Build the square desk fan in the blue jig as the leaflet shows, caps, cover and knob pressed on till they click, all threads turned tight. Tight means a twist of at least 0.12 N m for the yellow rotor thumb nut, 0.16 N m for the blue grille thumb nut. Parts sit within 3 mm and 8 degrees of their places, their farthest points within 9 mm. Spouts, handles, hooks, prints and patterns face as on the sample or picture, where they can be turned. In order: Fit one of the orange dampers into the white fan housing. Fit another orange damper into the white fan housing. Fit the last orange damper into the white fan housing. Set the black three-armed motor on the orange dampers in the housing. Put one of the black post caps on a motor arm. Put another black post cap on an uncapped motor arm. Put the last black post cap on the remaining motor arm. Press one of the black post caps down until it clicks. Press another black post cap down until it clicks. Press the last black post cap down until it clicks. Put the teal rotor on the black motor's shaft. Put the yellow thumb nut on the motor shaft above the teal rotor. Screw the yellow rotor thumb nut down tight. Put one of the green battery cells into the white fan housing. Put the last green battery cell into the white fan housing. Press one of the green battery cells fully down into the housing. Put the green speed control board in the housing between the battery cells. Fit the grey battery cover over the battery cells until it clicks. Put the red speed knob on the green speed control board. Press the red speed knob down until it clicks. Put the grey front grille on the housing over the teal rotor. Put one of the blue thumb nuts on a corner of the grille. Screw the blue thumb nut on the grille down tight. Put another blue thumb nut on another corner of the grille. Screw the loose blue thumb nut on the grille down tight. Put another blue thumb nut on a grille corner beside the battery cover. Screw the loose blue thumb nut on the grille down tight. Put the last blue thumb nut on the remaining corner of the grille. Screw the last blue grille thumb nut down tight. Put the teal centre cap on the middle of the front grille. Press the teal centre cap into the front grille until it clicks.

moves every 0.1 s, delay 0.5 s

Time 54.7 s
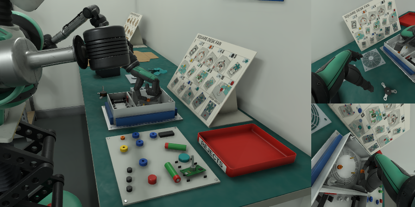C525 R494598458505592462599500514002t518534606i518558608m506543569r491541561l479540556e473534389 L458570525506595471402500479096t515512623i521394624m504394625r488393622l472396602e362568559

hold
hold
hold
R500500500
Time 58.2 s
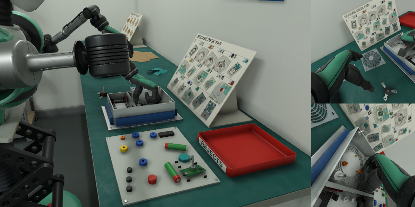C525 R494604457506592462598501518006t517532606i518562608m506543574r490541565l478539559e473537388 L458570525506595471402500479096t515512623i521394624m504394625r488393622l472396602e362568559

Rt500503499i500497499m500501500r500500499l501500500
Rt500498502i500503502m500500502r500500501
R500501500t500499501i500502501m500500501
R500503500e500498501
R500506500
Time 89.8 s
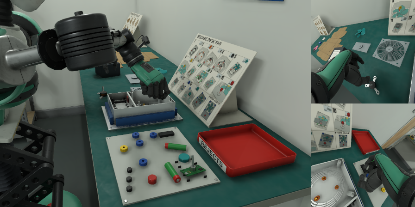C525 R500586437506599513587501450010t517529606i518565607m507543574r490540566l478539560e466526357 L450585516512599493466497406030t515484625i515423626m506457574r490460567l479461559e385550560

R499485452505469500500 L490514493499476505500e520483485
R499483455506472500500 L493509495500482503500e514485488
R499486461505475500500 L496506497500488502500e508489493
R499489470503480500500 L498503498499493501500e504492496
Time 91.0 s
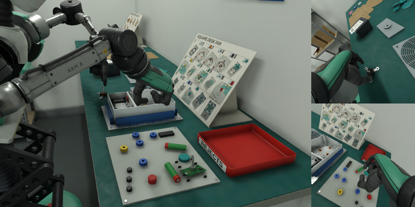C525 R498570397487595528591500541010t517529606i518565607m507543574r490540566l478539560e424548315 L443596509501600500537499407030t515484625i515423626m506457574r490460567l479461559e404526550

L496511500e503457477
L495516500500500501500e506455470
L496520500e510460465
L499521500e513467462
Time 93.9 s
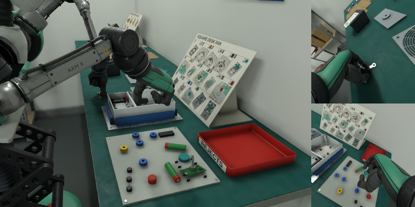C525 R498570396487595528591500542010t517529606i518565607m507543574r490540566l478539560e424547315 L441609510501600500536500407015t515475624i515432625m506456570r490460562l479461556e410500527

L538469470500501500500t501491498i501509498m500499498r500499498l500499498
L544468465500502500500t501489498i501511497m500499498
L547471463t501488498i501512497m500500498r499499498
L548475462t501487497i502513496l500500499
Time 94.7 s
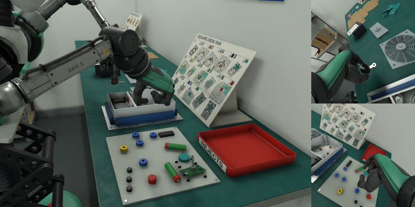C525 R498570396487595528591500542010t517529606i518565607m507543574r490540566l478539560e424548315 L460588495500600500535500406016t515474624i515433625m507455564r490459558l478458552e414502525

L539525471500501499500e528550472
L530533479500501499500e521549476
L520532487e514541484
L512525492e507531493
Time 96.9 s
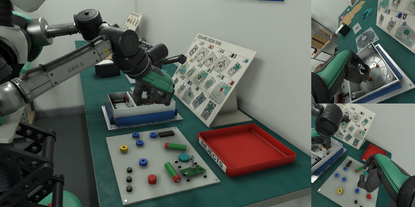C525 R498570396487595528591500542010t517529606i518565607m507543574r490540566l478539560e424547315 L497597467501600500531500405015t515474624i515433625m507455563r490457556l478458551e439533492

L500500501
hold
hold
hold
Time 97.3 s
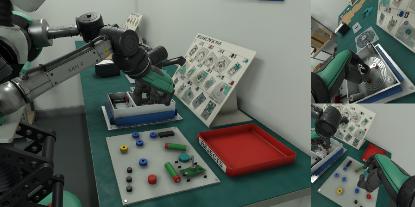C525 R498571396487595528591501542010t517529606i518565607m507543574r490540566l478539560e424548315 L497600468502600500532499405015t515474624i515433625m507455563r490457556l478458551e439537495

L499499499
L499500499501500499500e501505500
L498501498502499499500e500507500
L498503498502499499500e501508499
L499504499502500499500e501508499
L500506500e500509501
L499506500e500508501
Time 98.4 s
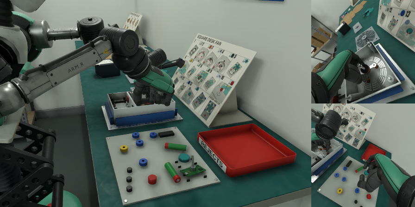C525 R498570396487595528591500542010t517529606i518565607m507543574r490540566l478539560e424547315 L497602468503600503532502405015t515474624i515433625m507455563r490457556l478458551e439541495

L500503500e500506501
hold
hold
hold
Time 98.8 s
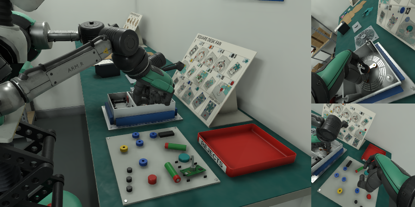C525 R498570396487595528591500542010t517529606i518565607m507543574r490540566l478539560e424547315 L496604468503600503532502405015t515474624i515433625m507455563r490457556l478458551e439544495

Lt501491498i501510497
Lt500497499i500503499
Lt500501500i500499500
Lt500501500i500499500
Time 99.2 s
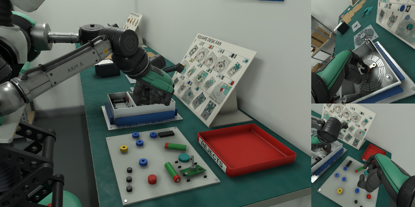C525 R498570396487595528591500542010t517529606i518565607m507543574r490540566l478539560e424548315 L496605468504600503532502405015t515474624i515433626m507455563r490457556l478458551e439546495

Lt500502500i500498500
Lt500503500i500498500
Lt500506500i500494500m500500502r500501501l500501501
Lt500508500i500492500m500501505r500502504l501502503
Lt500506500i500495500m500502507r500501503l501502505
Lt500502500m500501507r500501507
Lm500500506
L500496500i500501500l500500502
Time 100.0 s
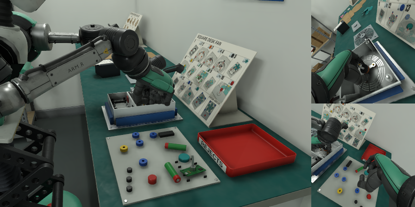C525 R498570396487595528591500542010t517529606i518565607m507543574r490540566l478539560e424548315 L496606468504600503532502405019t515477624i515430625m507455563r490457556l478458551e439546495

L500491500r500500502l500500502
L499484500r500500502
L499480501l500500502
L500482501
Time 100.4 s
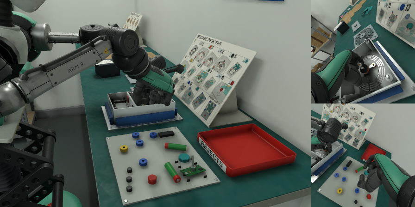C525 R498570396487595528591500542010t517529606i518565607m507543574r490540566l478539560e424548315 L496606468503600503532502405029t515483624i515423625m507457570r490459561l479461555e439546495

L500488500
L500494499l501500501
L500497500
hold
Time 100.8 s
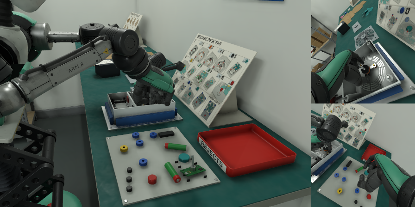C525 R498570396487595528591500542010t517529606i518565607m507543574r490540566l478539560e424548315 L496602468504600503532502405028t515483624i515424625m507456574r490460566l478461558e439542496

hold
hold
R498504497498498498500t500499500i500502500 L498495503500502499500
R496511492496496497500 L495490507500506499500
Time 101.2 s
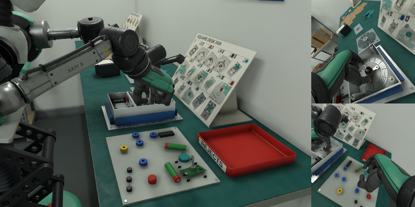C525 R498570396487595528591500542010t517529606i518565607m507543574r490540566l478539560e424548315 L496597468504600503532502405028t515483624i515424625m507456574r490460566l478461559e439539495

R492521485493493495500t500499500 L490484514500511498500
R489529478491490493500 L486480520500517497500e488471538
R485538472488486490500 L482478527500523496500e478456546
R482544467485484489500 L478479533500527495500e469452551
R481547466484483488500e459517497 L474482536500529496500e463464556
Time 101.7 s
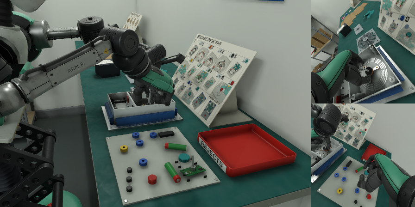C525 R498572395488596526590500543011t517528606i518566607m507543574r490540566l478539560e422548314 L496596469504600503531502405028t515483624i515424625m507456574r490460566l479461560e439538498

R482546467485483489500e459516500 L474485537499530496500e456479559
R486541472487486491500e465511501 L475487538499531496500e449490561
R489532478490489493500e472505502 L475486538498531496500e442501560
R492521486493493495500e482502502 L474486538498531496500e434510557
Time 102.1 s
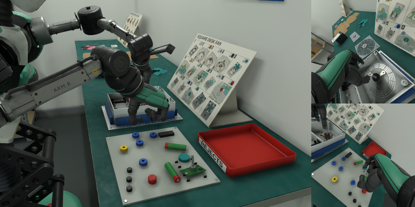C525 R494585386496599511582497557012t517528606i518567607m507543574r490540566l478539560e410554312 L490588478509600501505501400028t515483624i515424625m507456574r490460566l479461560e431523516

R495513492496496497500 L474486538497530496500e426520553
R498506497 L474487538497530497500e420528545
L475487539497530497500e416533534
L475487539497531498500
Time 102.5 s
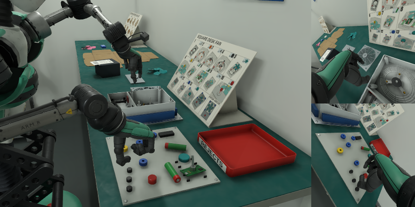C525 R488603373511599493568498573012t517528606i518567607m507543574r490540566l478539560e396559312 L480582492515599494462500407028t515483624i515424625m507456574r490460566l479461560e410517541

L475487538496530498500
L478488534496527498500
L482490529497523499500
L488493520498517500500
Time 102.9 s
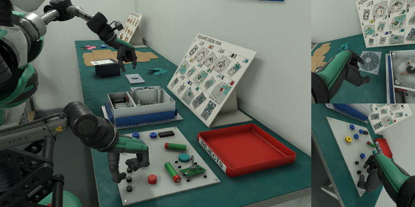C525 R486608369515598489564499577012t517528606i518567607m507543574r490540566l478539560e393559313 L471578505515598484431499428028t515483624i515424625m507456574r490460566l479461560e387524556

L492496513499511500500
L496498506
hold
hold
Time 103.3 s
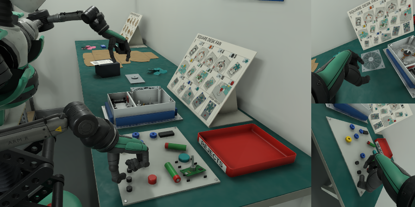C525 R486607369515598489564499577012t517528606i518567607m507543574r490540566l478539560e393559313 L461572519511596473408500462028t515483624i515424625m507456574r490460566l479461560e358539562

L500500500500500500500
hold
R500500500
R500503499
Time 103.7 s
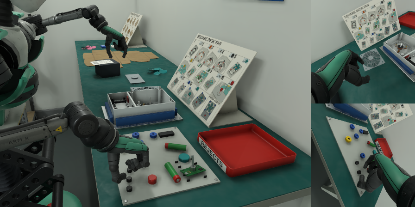C525 R486608369515598489564499577012t517528606i518567607m507543574r490540566l478539560e393559313 L457570525507595470402500478028t515483624i515424625m507456574r490460566l479461560e351543561

R500506499
R500510499
R500512499
R499510499
R500506500
hold
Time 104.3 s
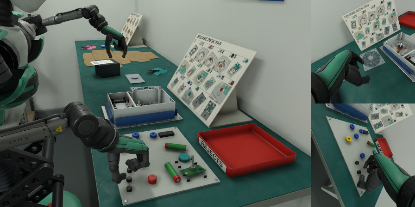C525 R486608369515598489564499577012t517528606i518567607m507543574r490540566l478539560e393559313 L457570525507595470402500478028t515483624i515424625m507456574r490460566l479461560e351543561

Ri500500501
hold
hold
Rt500505500i500496501
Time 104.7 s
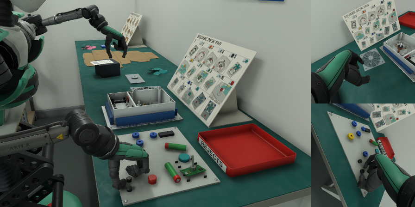C525 R486612369515598489564499577012t517528606i518567607m507543574r490540566l478539560e393559313 L457570525507595470402500478028t515483624i515424625m507456574r490460566l479461560e351543561

hold
Ri500496501
Rt500502500i500496501
Ri500496501
Rt500501500i500495500
Rt500503500i500495500
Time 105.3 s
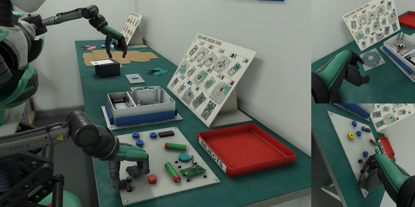C525 R486612369515598489564499577009t517530606i518564607m507543574r490540566l478539560e393559313 L457570525507595470402500478028t515483624i515424625m507456574r490460566l479461560e351543561

Rt500500499i500499499r500500499
Rt500502498i500499499m500500497r500500497l501500498
Rt501502498
Rt501503499i501497500m500500497r500500497l501500497
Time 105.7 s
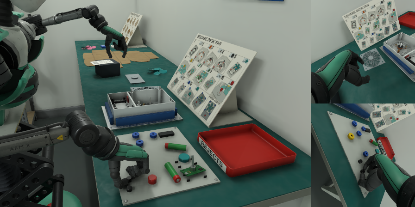C525 R487612369515598489564499577004t517533607i518560608m507543574r490540566l478539560e393559313 L457570525507595470402500478028t515483624i515424625m507456574r490460566l479461560e351543561

Rm500500497r500500497
R499500500m500500497r500500497l500500498
R499499500i500497499m500500497l500500498
R500495501m500500497r500501498l500501498
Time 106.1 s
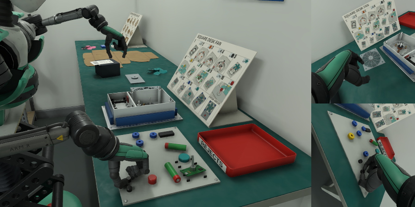C525 R486613369515598489564499577003t517533606i518559607m507543573r490540564l479539558e393559313 L457570525507595470402500478028t515483624i515424625m507456574r490460566l479461560e351543561

R501490504
R502485512
R505482523
R508481536e533494498
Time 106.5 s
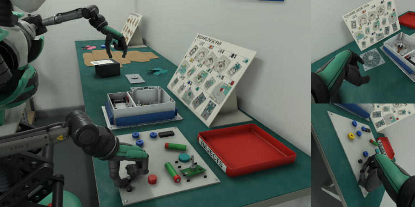C525 R486612369515598489564499577002t518534606i519558608m507543569r490540561l479539556e393559313 L457570525507595470402500478028t515483624i515424625m507456574r490460566l479461560e351543561

R511482549e548491500
R511483557
R508484562
R504484564
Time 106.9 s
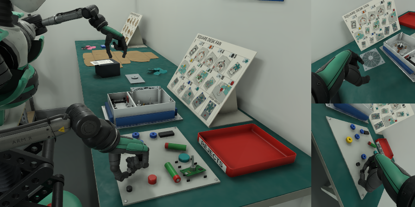C525 R487607374515598489564499577002t518534606i518558608m507543566r490541559l479540554e397557312 L457570525507595470402500478028t515483624i515424625m507456574r490460566l479461560e351543561

R500484564
R496484564
R494484564e558468540
R494484565e554467548
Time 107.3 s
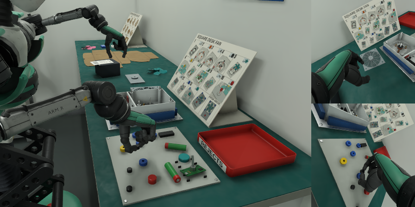C525 R491601392514598488564500577002t518534606i518558608m507543566r490541559l479540554e413554312 L457570525507595470402500478028t515483624i515424625m507456574r490460566l479461560e351543561

R496485565e549469555
R497490565e543476559
R500495564e536482561
R501503562e530488562
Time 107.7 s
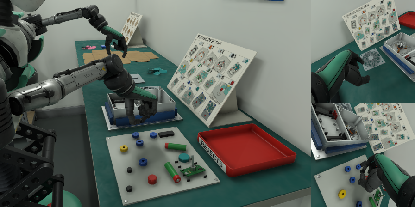C525 R490595418514598487564501577002t518534606i518558608m507543566r490541559l479540554e439542322 L457570525507595470402500478028t515483624i515424625m507456574r490460566l479461560e351543561

R502511559
R502517551
R501522540
R501524527
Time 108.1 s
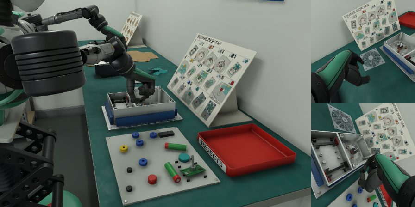C525 R489590447514598487564501577002t518534606i518558608m507543566r490541559l479540554e463528350 L457570525507595470402500478028t515483624i515424625m507456574r490460566l479461560e351543561

R501523514
R501517505
R500512500
R500506499
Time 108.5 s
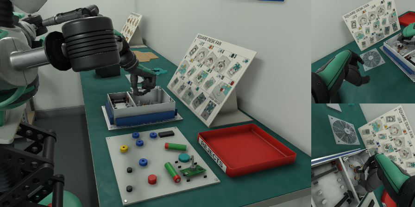C525 R490595466514598486564502576002t518534606i518558608m507543566r490541559l479540554e470527368 L457570525507595470402500478028t515483624i515424625m507456574r490460566l479461560e351544561

hold
hold
hold
hold
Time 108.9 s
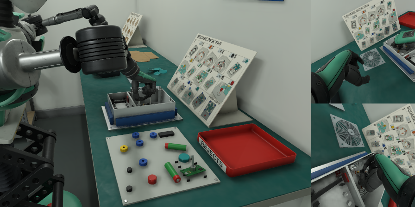C525 R490604472514598487564501577002t518534606i518558608m507543566r490541559l479540554e473533377 L457570525507595470402500478028t515483624i515424625m507456574r490460566l479461560e351544561

hold
R500501500
hold
R501503501
R501505501e500500502
R501507500e500501503
R500506500e500500502
R500505500
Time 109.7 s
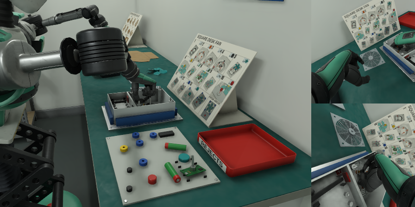C525 R490604472514598487564501577002t518534606i518558608m507543566r490541559l479540554e473533376 L457570525507595470402500478028t515483624i515424625m507456574r490460566l479461560e351544561

R500503500
hold
hold
hold
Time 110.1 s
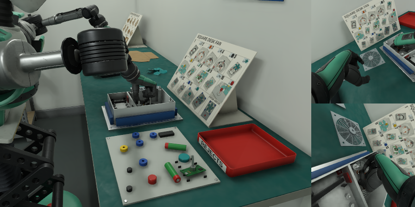C525 R491606472514598487564501577002t518534606i518558608m507543566r490541559l479540554e473533377 L457570525507595470402500478028t515483624i515424625m507456574r490460566l479461560e351543561

Rt500501499i501498499
Rt500499500i500499500
Ri500501500
Rt500498500i499502500
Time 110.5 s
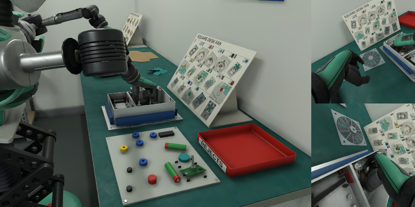C525 R491608472514598487564501577002t518534606i518558608m507543566r490541559l479540554e473534378 L457570525507595470402500478028t515483624i515424625m507456574r490460566l479461560e351543561

Rt500498500i500503500
Rt500497500i500503500
Rt500499500i500503500m500500502r500500502l500500501
Rm500500505r500499504l500499503
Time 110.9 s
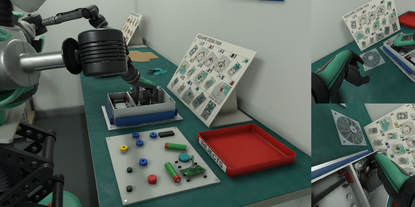C525 R491608472514598487564501577002t518533606i519558608m507543566r490541559l479540554e473534378 L457570525507595470402500478028t515483624i515424625m507456574r490460566l479461560e351543561

R500498500m500500506r500499504l500498503
R500496500r500500504l501499503
R500492500r499500503l500500502
R500490500
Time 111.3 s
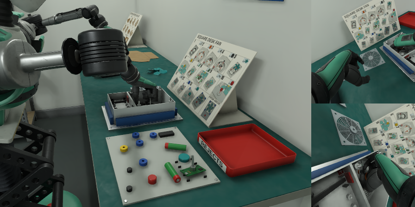C525 R491608472514598487564501577007t518531606i518561608m507543566r490541559l479540554e473534378 L457570525507595470402500478028t515483624i515424625m507456574r490460566l479461560e351543561

R500489500l500500501
R500491500m499500501
R500494500
Rm500500501
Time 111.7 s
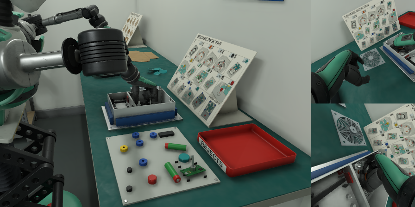C525 R491607472514598487564501577008t518530606i518563608m507543572r491540564l479539558e473533377 L457570525507595470402500478028t515483624i515424625m507456574r490460566l479461560e351543561

hold
hold
R500496499t499497500i499503500
R500491498
